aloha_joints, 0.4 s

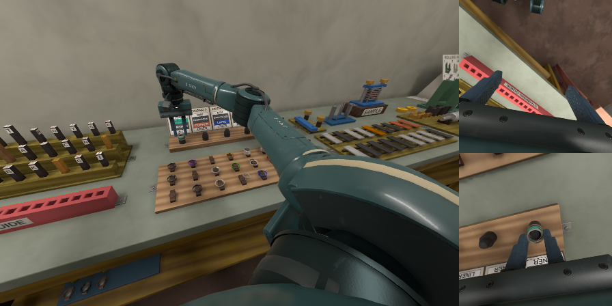R joints 98 35 -85 49 -91 101 -136, 605 -338 48, 0 0 -100, 51 86 1, 27. L joints 142 37 -116 91 130 -98 47, 427 196 207, 0 0 -100, 0 100 0, 110. Torso joints 332. Base. Head -48 35. Camera 89 -65 331, 55 -60 -57, -74 -67 0
[2.483, 0.648, -2.033, 1.590, 2.265, -1.713, 0.824, 1.00, 1.707, 0.609, -1.490, 0.849, -1.589, 1.759, -2.366, 0.25, 0.332, 0.000, 0.000, 0.000, -0.830, 0.611]

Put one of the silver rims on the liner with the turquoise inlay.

[2.483, 0.648, -2.033, 1.590, 2.265, -1.713, 0.824, 1.00, 1.702, 0.610, -1.490, 0.852, -1.590, 1.754, -2.365, 0.30, 0.332, 0.000, 0.000, 0.000, -0.829, 0.611]
